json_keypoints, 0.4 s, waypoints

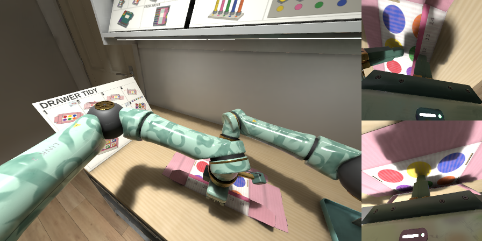R 512 -69 817, -45 12 -88, -24 -97 -1, 0. L 448 -55 827, 18 -6 -98, -95 23 -19, 0. Base. Camera 222 18 1238, 82 17 -55, 21 -98 0
{"right": {"points": [566.6, -83.5, 922.8, 514.4, -59.5, 816.9, 509.7, -78.9, 816.7]}, "left": {"points": [426.3, -48.1, 944.7, 438.1, -52.8, 825.0, 457.2, -57.5, 828.7]}, "base": [0.0, 0.0, 0.000]}

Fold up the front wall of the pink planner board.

{"right": {"points": [566.8, -83.5, 915.5, 514.7, -59.6, 809.6, 509.9, -79.4, 809.4]}, "left": {"points": [422.8, -46.5, 953.2, 433.5, -50.5, 833.3, 452.9, -55.1, 836.9]}, "base": [0.0, -0.1, 0.000]}
